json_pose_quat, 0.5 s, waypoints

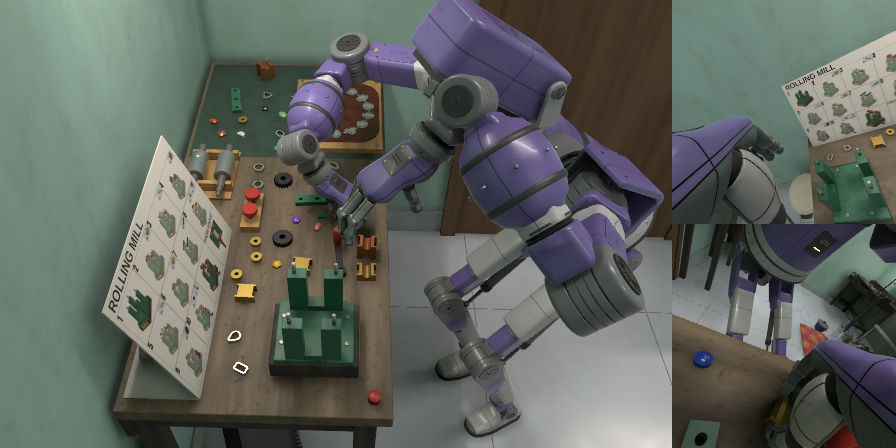R 381 -184 18, 0 0 -100, -75 66 0, 28, tips 16 26 124, 20 69 125, 4 69 124, -13 68 122. L 459 158 400, 0 0 -100, -100 0 0, 96, tips 15 12 123, 21 -106 124, 4 -106 125, -13 -107 122. Base. Camera 739 739 1095, -23 -63 -74, -94 35 -1
{"right": {"position": [0.381, -0.184, 0.018], "rotation": [0.000, -0.414, 0.910, -0.002], "gripper": 0.028, "thumb": [0.016, 0.026, 0.124], "index": [0.020, 0.069, 0.125], "middle": [0.004, 0.069, 0.124], "ring": [-0.013, 0.068, 0.122]}, "left": {"position": [0.459, 0.158, 0.400], "rotation": [0.001, 0.707, -0.707, 0.000], "gripper": 0.096, "thumb": [0.015, 0.012, 0.123], "index": [0.021, -0.106, 0.124], "middle": [0.004, -0.106, 0.125], "ring": [-0.013, -0.107, 0.122]}, "base": [0.000, 0.000, 0.000]}

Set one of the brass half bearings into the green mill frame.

{"right": {"position": [0.382, -0.182, 0.044], "rotation": [0.000, -0.401, 0.916, -0.002], "gripper": 0.013, "thumb": [0.016, 0.049, 0.117], "index": [0.020, 0.054, 0.121], "middle": [0.004, 0.065, 0.123], "ring": [-0.012, 0.063, 0.120]}}
